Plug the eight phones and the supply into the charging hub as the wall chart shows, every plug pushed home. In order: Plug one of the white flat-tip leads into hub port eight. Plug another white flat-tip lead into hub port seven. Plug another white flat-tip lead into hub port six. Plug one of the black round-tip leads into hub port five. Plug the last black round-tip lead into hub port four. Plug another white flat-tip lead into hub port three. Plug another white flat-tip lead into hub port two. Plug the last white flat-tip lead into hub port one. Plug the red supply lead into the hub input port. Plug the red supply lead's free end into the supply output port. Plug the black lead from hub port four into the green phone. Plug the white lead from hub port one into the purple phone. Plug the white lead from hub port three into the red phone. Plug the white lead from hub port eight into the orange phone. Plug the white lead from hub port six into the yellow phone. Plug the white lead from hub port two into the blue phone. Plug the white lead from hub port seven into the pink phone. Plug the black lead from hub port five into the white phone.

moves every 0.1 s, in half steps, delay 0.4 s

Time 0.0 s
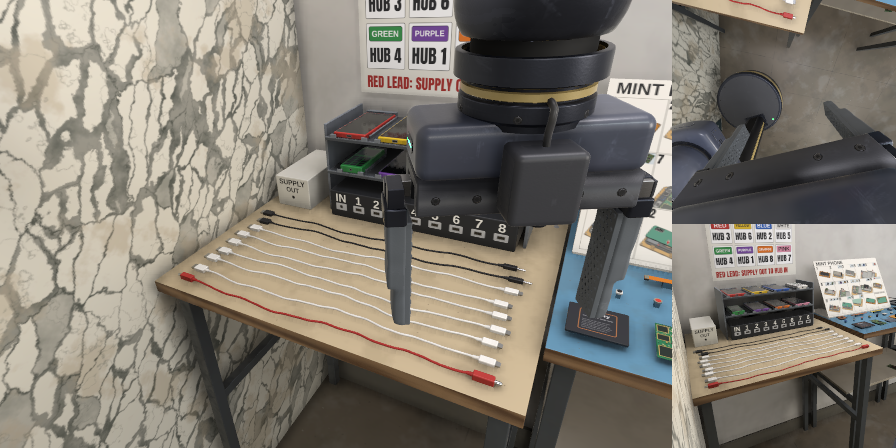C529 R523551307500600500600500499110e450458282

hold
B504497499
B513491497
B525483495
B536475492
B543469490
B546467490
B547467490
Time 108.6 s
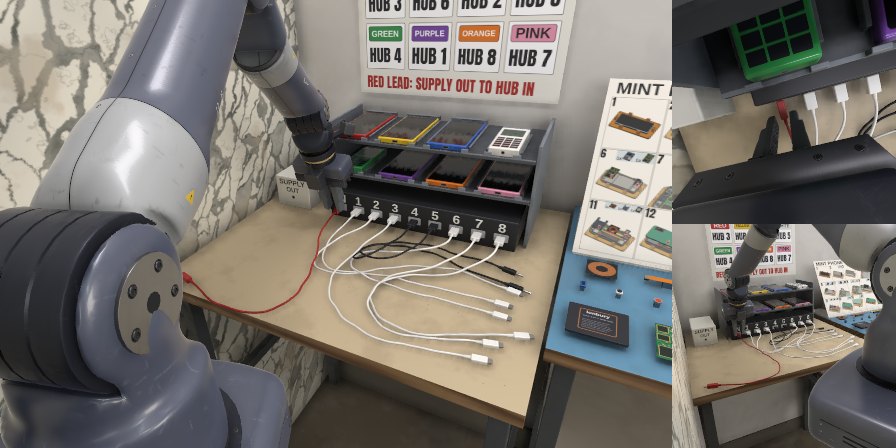C529 R491608461515595528589500454019e470498385

R430496448500464500500
R430500448499464502500
R428502447499464502500
R428502447500464500500
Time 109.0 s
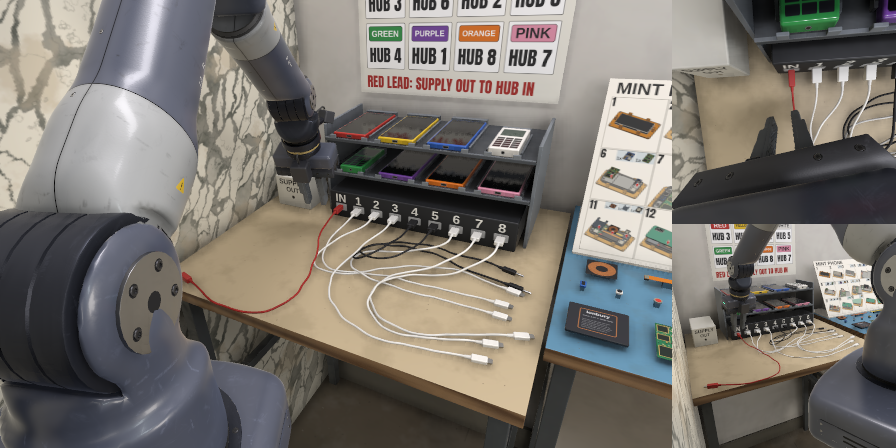C529 R481601451507595530597500477023e467486376

R428502447500464500500
R429504445499464502500
R429506445499462502500
R430506448500464500500
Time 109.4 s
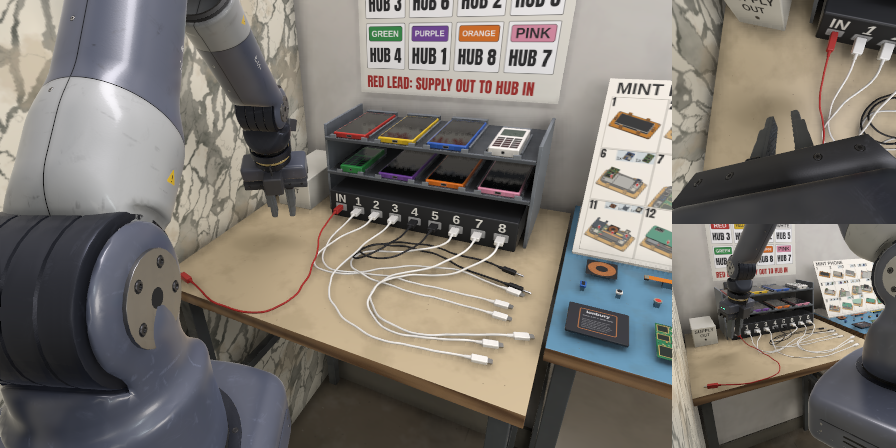C529 R465601440499595531600500504023e462479371

R427508446500464500500
R428508444499464502500
R429508445499462502500
R433510451499464502500
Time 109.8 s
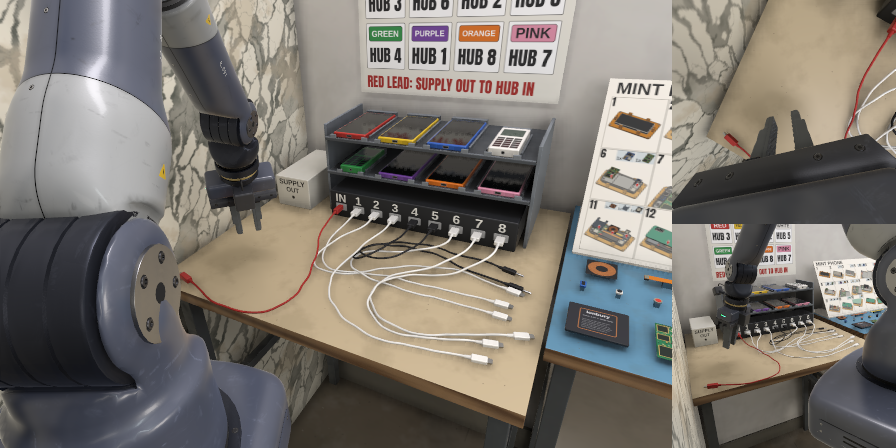C529 R450602429491595529595500531023e456475367

R434516459499464502500
R445522476500468500500
R464526499500478500500
R478522511499488502500
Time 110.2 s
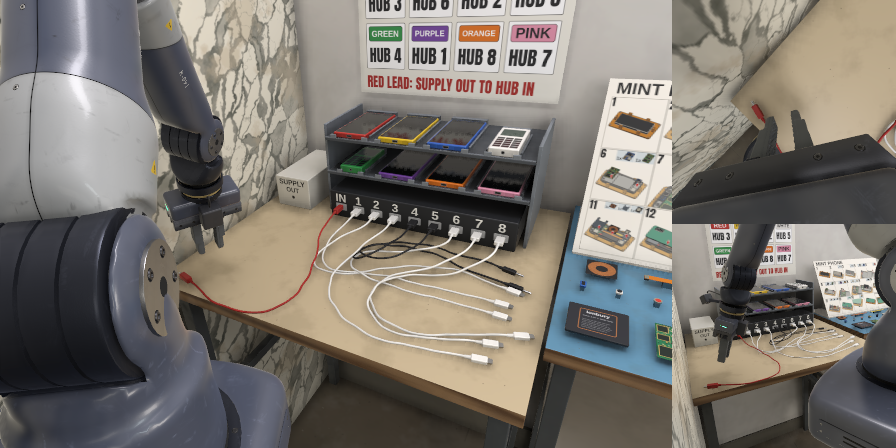C529 R434604417483595526583500556023e449473364

R489514508499494502500
R495504504
R499502502
hold
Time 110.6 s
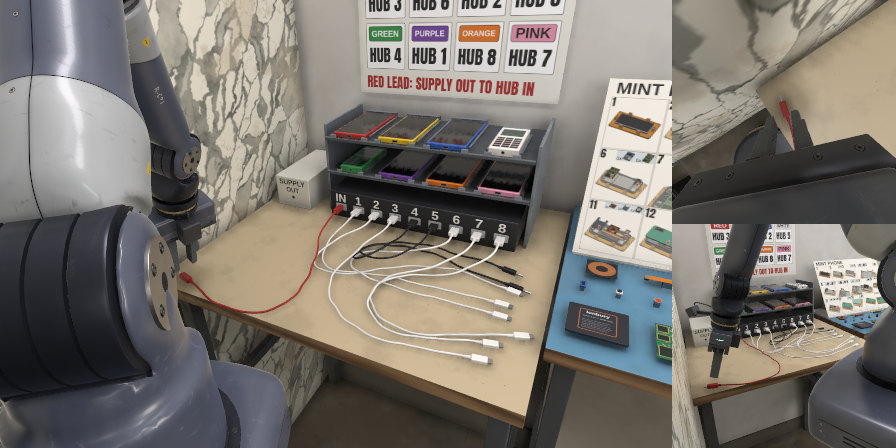C529 R424610414478595521570500571023e443477368

hold
hold
hold
R500512500500500500496
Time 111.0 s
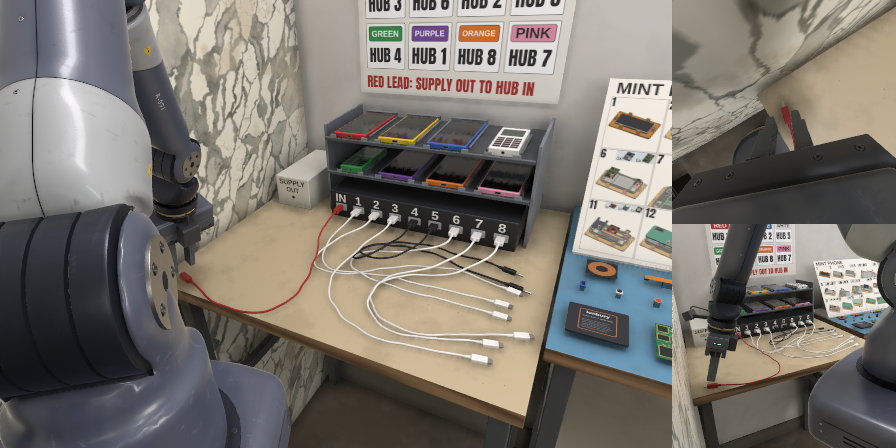C529 R423611415478595521569500572023e443478369

R502526501
R503528499
R503522499
R501518498
R501516498
R501508498
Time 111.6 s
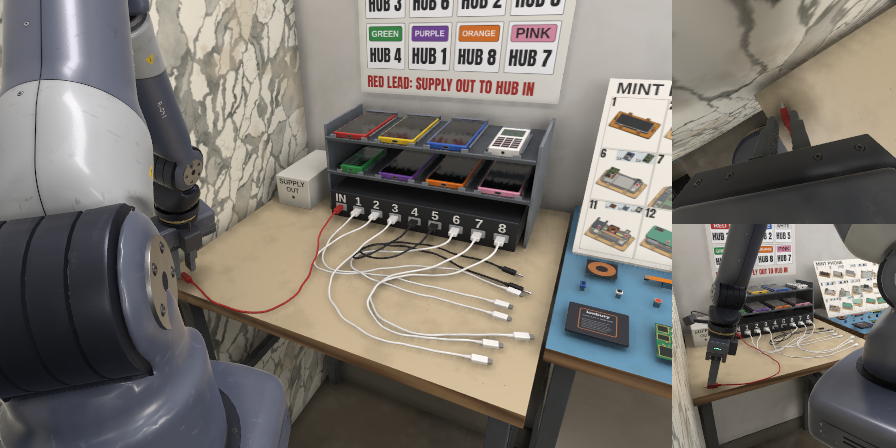C529 R423615415478595521569500572019e442480371

hold
hold
R501502498500500500481
hold
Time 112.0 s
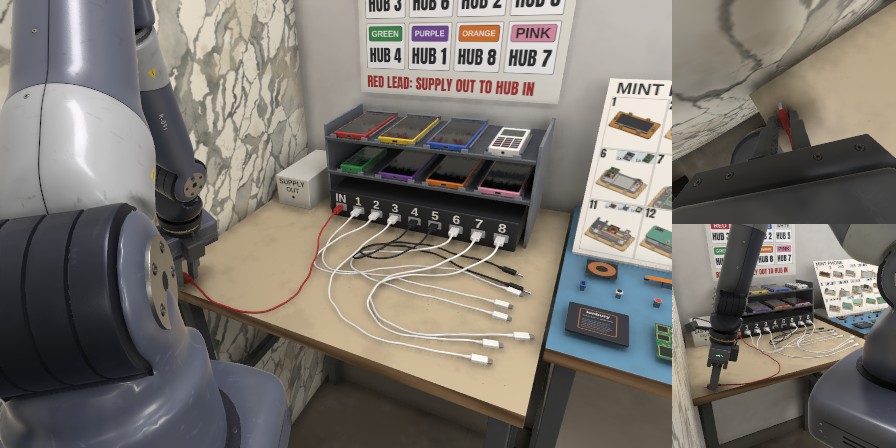C529 R423618415478595521569500572019e442483374

hold
hold
hold
hold
R499482497500504500500
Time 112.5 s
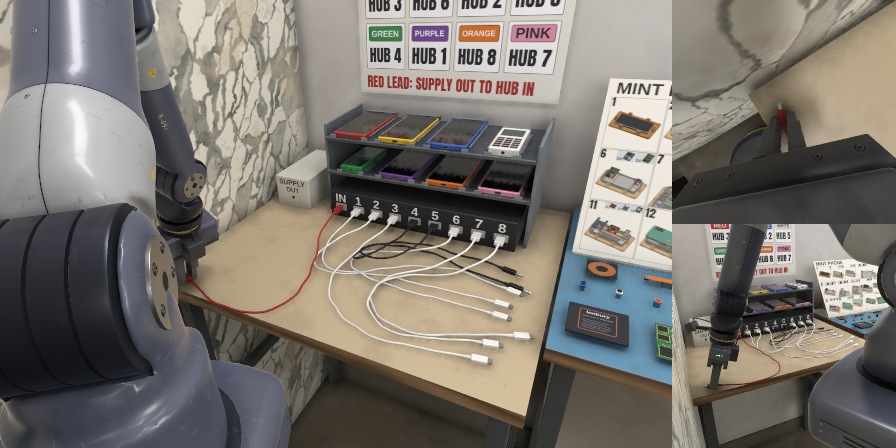C529 R423618415478595521569500572010e442483374

R501458498500512500500
R504438502500522500500
R508432506500530500500
R517444520500534500500
R526460536500536500500
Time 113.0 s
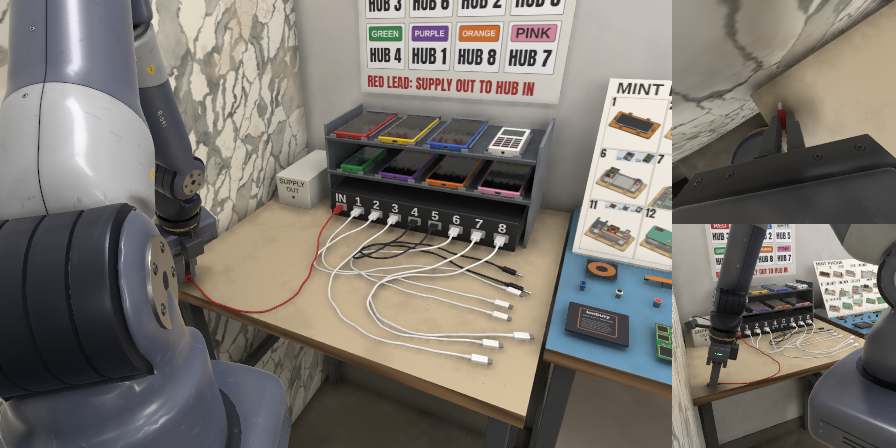C529 R423616415478595522571500571010e442482373

R534480552500536500500
R542490562500536500500
R544498566500536500500
R548500568500538500500
